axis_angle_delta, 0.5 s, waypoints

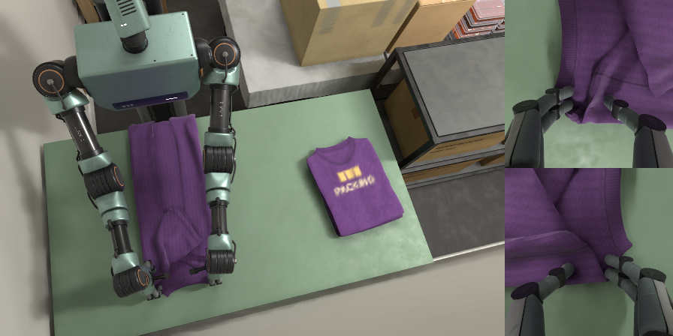R 640 -115 20, -4 14 -99, 100 2 -4, 45, tips 0 -31 145, 12 31 146, -12 31 146. L 644 77 20, -4 -15 -99, -100 -1 4, 44, tips 0 30 145, 12 -30 146, -12 -31 146. Base. Camera 749 93 1364, -30 15 -94, 23 97 8

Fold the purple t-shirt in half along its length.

right position: -0.5 0.0 -0.4; rotation: 0.11 0.99 -0.06 0.6; gripper: 3.0; thumb: 0.0 0.8 -0.1; index: 0.0 -0.8 0.0; middle: 0.0 -0.9 0.0
left position: -0.5 0.0 -0.4; rotation: 0.00 1.00 -0.03 0.6; gripper: 2.9; thumb: 0.0 -0.8 -0.1; index: 0.0 0.7 -0.1; middle: 0.0 0.9 0.0
base: 0.0 0.0 0.0
